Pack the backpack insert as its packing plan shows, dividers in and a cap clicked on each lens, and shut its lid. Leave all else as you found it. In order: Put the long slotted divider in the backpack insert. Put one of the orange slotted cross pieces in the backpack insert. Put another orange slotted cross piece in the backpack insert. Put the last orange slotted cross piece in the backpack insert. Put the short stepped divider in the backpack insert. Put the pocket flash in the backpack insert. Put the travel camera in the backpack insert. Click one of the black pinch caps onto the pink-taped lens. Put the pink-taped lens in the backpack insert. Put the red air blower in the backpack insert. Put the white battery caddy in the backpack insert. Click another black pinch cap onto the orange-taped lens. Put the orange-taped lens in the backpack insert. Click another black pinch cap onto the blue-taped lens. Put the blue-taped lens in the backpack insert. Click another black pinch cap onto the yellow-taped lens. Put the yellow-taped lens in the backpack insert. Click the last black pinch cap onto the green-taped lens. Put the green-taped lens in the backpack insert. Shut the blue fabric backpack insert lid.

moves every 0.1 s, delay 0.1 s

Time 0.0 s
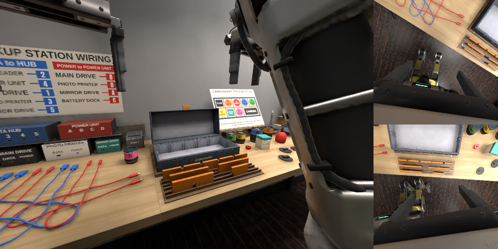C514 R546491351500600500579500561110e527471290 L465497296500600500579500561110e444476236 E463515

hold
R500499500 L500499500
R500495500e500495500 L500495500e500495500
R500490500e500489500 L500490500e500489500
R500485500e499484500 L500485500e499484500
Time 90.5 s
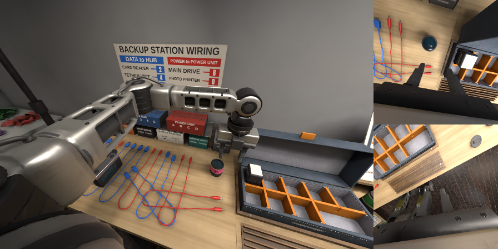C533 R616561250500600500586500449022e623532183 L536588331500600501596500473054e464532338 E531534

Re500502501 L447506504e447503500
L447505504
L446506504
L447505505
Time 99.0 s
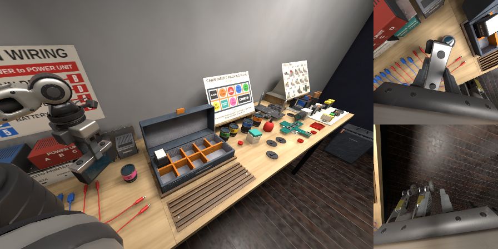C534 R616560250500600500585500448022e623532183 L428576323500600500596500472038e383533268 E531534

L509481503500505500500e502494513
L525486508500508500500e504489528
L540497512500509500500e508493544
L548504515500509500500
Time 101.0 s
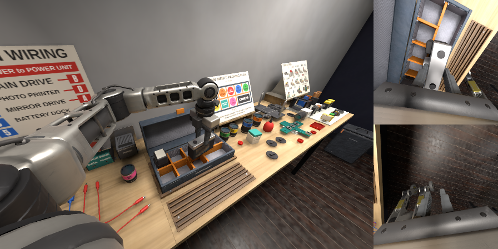C534 R616560250500600500585500448022e623532183 L522587354499600499560499420038e452539338 E531534

L543506515501508500500
L530507512501506499500
L517507508501504499500
L506504505
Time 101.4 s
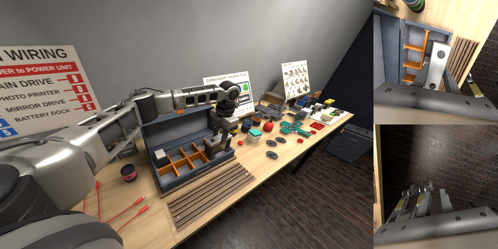C534 R616560250500600500585500448022e623532183 L540591359499600499550500413038e471540337 E531534

hold
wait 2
L500498500
hold
hold
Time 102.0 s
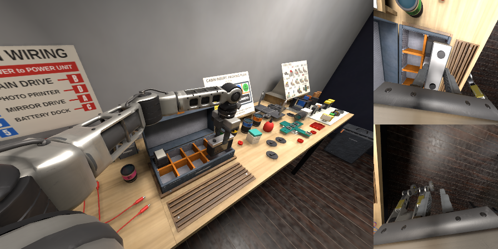C534 R616560250500600500585500448022e623532183 L542593361500600500549500413038e474540336 E531534

L499504501e499500500
L498510502e499503500
L498514501e499504500
L500514500
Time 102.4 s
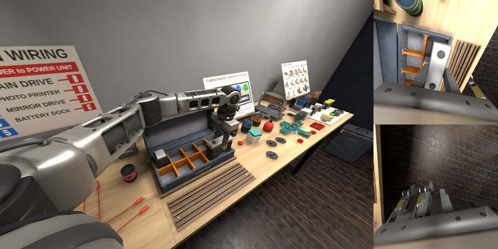C534 R616560250500600500585500448022e623532183 L541596361500600500549500413038e474541336 E531534

L500515500
L500516500
L500516500
L500514500
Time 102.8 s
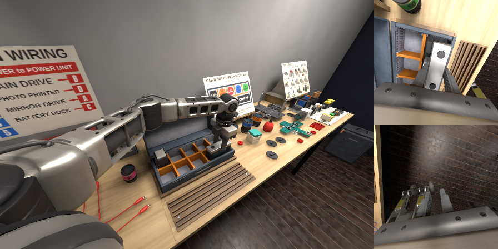C534 R616560250500600500585500448022e623532183 L541604361500600500549500413038e474544336 E531534

L500510499
L500506499
hold
hold
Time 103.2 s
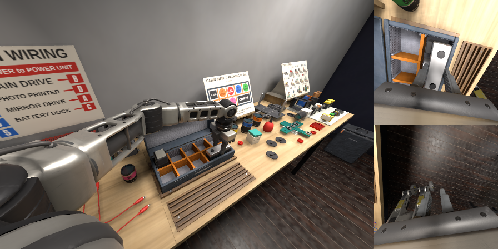C534 R616560250500600500585500448022e623532183 L541608361500600500549500413038e474547335 E531534

hold
L500500500500500500510
L500500500500500500507
hold
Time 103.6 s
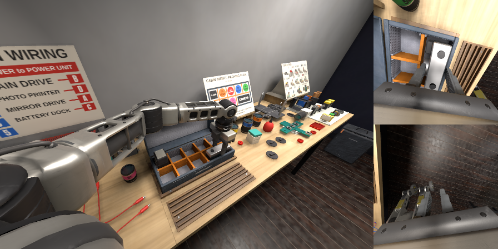C534 R616560250500600500585500448022e623532183 L541608361500600500549500413048e474547335 E531534

hold
hold
hold
L500492500
L500482499
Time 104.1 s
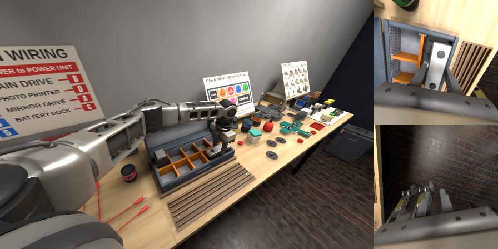C534 R616560250500600500585500448022e623532183 L541607361500600500549500413045e474547335 E531534

L498472494
L496466488
L493466478e486484505
L491469470e483486504
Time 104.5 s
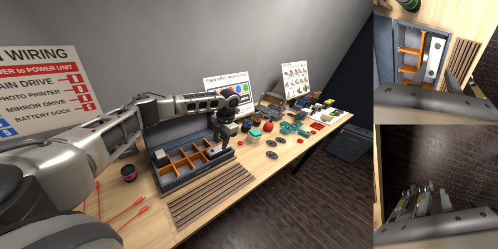C534 R616560250500600500585500448022e623532183 L540595357500600500549500413045e472543337 E531534

L490472470e484489503
L491476473e488491502
L493482479e492494501
Re500501501 L496488485e497494501
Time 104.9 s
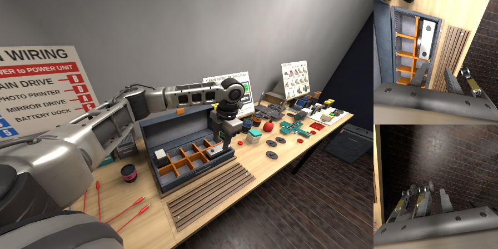C534 R616561250500600500585500448022e623532183 L536584344500600501549500413045e464537338 E531534

L498495493
hold
L500499500
hold
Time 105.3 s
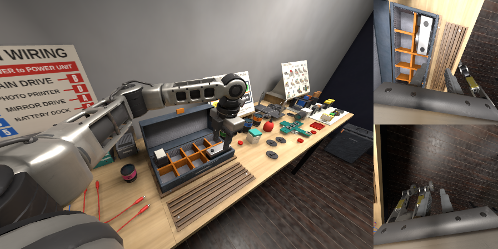C534 R616560250500600500585500448022e623532183 L535581342500600500549500413045e464535338 E531534

B500500501
B500500508
B500500520
B500500535
R499500501 L498500501 B500500548
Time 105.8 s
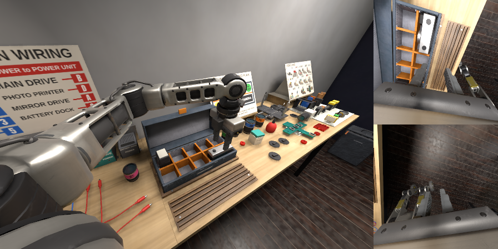C534 R616560250500600500585500448022e624532185 L535581342500600500549500413045e462535338 E531534

B500500558
R500500501 B500500565
R500500501 B500500570
B500500572
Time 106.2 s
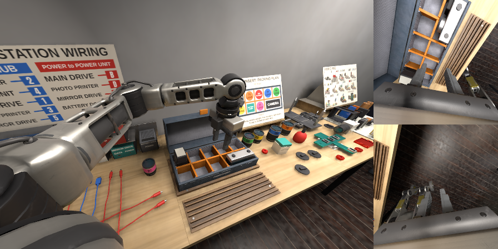C534 R616560250500600500585500448022e625532187 L535581342500600500549500413045e460535337 E531534

B500500570
B500500565
B500500558
B500500548
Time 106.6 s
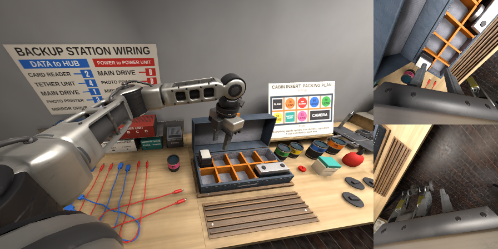C534 R616560250500600500585500448022e624532184 L535581342500600500549500413045e463535338 E531534

B500500536
R500500499 B500500522
L501500500 B500500509
R501500498 L502500499
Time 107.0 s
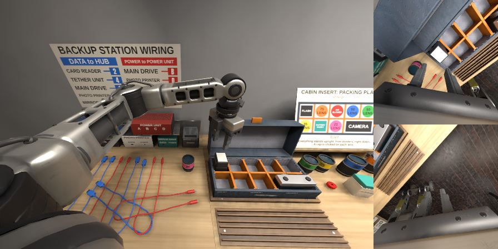C534 R616560250500600500585500448022e624532184 L535581342500600500549500413045e463535338 E531534

hold
L500500500
hold
hold
hold
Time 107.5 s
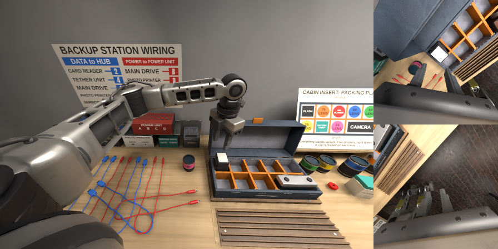C534 R616560250500600500585500448022e623532183 L535581342500600500549500413045e464535338 E531534

L490501500500496500483
L478503500500492500500
L465504500500489500500
L455505500500485500500
